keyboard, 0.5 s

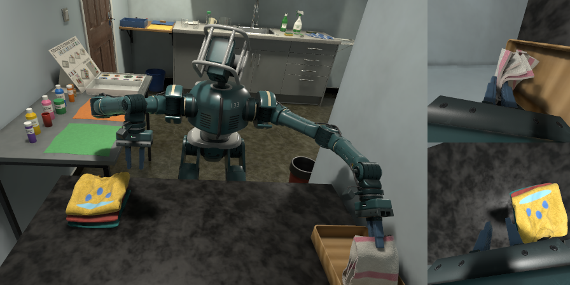R -222 583 773, 1 97 -25, -100 0 -3, 30. L 519 629 535, 2 65 -76, -2 76 65, 11. Base. Camera 1540, 4 52 85, 100 -8 0

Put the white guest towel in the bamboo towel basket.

L> f14 w14 i3 x5
